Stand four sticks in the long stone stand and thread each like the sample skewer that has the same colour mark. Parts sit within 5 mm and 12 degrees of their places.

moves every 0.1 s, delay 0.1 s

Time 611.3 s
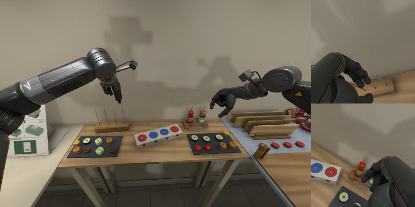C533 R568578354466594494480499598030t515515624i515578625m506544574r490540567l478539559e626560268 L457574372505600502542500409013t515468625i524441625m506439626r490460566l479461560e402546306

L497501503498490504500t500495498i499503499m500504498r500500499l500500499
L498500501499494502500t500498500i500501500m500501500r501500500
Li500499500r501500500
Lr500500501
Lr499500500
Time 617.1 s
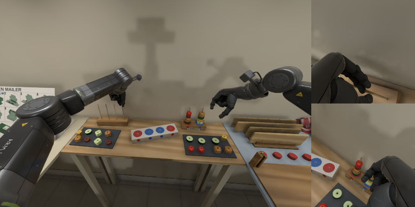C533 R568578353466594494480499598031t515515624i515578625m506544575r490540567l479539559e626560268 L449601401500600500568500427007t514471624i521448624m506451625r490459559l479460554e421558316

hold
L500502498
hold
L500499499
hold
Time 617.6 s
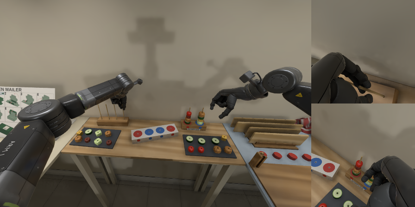C533 R568578353466594494480499598031t515515624i515578625m506544575r490540567l479539559e626560268 L449604401500600500568500427007t514471624i521448624m506451625r490459559l479460554e421559316

hold
hold
L500498499
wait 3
Lt500499501
hold
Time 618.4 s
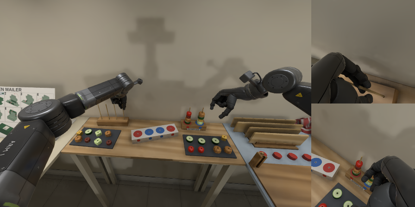C533 R568578353466594494480499598031t515515624i515578625m506543575r490540567l479539559e626560268 L450604401500600500568500427007t514471625i521448624m506451625r490459559l479460554e421559316

hold
Lt500497500
Lt500497500
Lt500496500
Lt500496500
Lt501495500
Lt501495499
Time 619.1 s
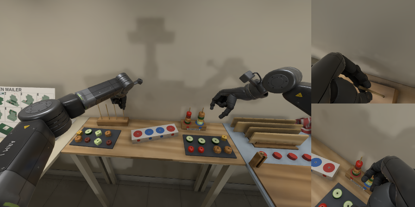C533 R568578353466594494480499598031t515515624i515578625m506544575r490540567l479539559e626560268 L450604401500600500568500427001t514465625i521448624m506451625r490459559l479460554e421559316

hold
Lt501497499
Lt501496499
Lt501494498
L499495498
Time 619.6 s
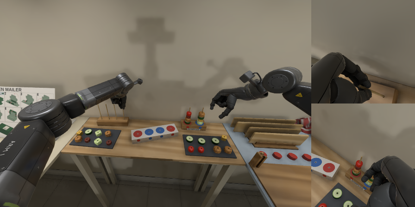C533 R568578353466594494480499598031t515515624i515578625m506544575r490540567l479539559e626560268 L450604401500600500568500427000t515462625i521447625m506450625r490459559l479460554e421559316

L497490497t500496499
L497481497
L498474498t500498500
L507471497t500499500
L520476492
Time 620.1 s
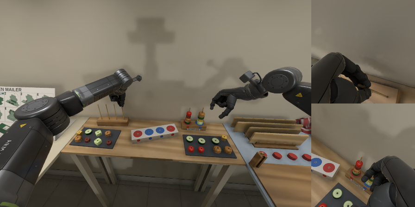C533 R568578353466594494480499598031t515515624i515578625m506544575r490540567l479539559e626560268 L449596400500600500568500427000t515461625i521446625m506450625r490459559l479460554e421555316

L535484487e516491504
L546493484e523492506
L552499482500500500500
L554499482
L554502481
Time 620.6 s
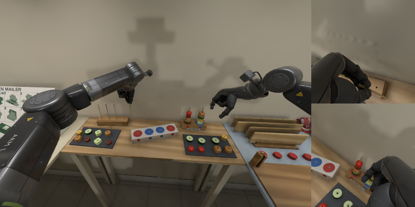C533 R568578353466594494480499598031t515515624i515578625m506543575r490540567l479539559e626560268 L469591394500600500568500427000t515461625i521446625m506451625r490459559l479460554e432552319

L552500482
L552500482
L552501482e541498502
L553501481e543498500
L552500481e543499497
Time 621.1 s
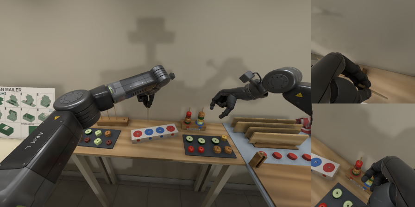C533 R568577353466594494480499598031t515515624i515578625m506543575r490540567l479539559e626560268 L496592385500600500568500427000t515461625i521446625m506451625r490459559l479460554e451552320

L551500482e546498495
L549499483e546499492
L540501486e539500491
L529500489e529502492
L517499493e518501494
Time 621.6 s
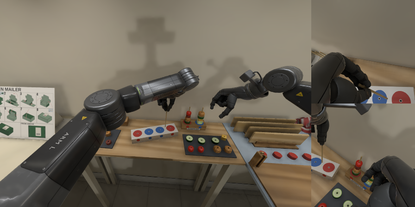C533 R568577353466594494480499598031t515515624i515578625m506543575r490540567l479539559e625559268 L520593378500600500568500427000t515461625i521446625m506451625r490459559l479460554e470551317

hold
hold
hold
L499499499
hold
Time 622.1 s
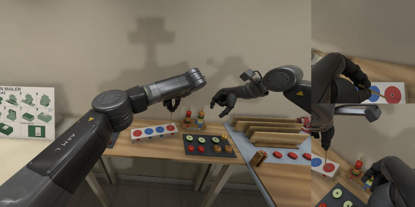C533 R567577353466594494480499598031t515515624i515578625m506543575r490540567l479539559e626559268 L523592377500600500568500427000t515461625i521446625m506451625r490459559l479460554e472551317

L500499499
L501502504
L503505508
L503506508
L503505506
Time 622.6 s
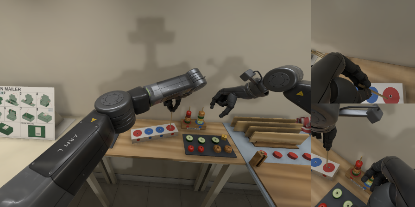C533 R568577353466594494480499598031t515515624i515578625m506543575r490540567l479539559e626559268 L524594379500600500568500427000t515461625i521446625m506451625r490459559l479460554e476552316

L500504503
L499503500
L498503499
L498505498
L497508496
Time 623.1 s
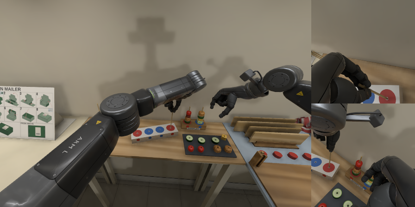C533 R567577353466594494480499598031t515515624i515578625m506543575r490540567l479539559e626559268 L525596380500600500568500427000t515461625i521446625m506451625r490459559l479460554e477553315

L496511494
L496513495
L497513497
L499509498
hold
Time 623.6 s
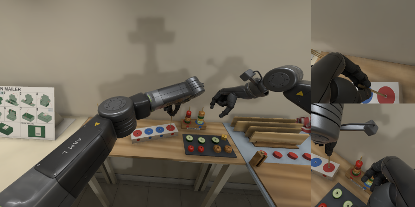C533 R567577353466594494480499598031t515515624i515578625m506543575r490540567l479539559e626559268 L524602379500600500568500427000t515461625i521446625m506451625r490459559l479460554e474557316

hold
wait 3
L498499499
L497499499
hold
hold
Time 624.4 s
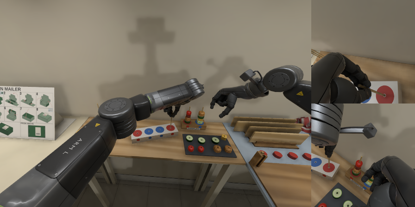C533 R567577353466594494480499598031t515515624i515578625m506543575r490540567l479539559e626559268 L524603379500600500568500427000t515461625i521446625m506451625r490459559l479460554e474557317

hold
Lt501501500i500501500
Li500501500
Lt502501500i500500499
Lt501501500i500500499
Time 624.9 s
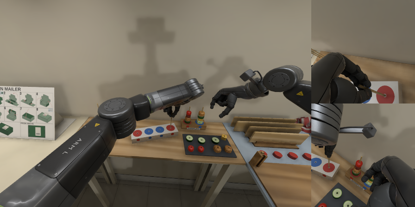C533 R567577353466594494480499598031t515515624i515578625m506543575r490540567l479539559e626559268 L524603379500600500568500427000t516462625i522447625m506451625r490459559l479460554e474557317

hold
Lt499501500i500500501
hold
Lt499501500
Lt499501500
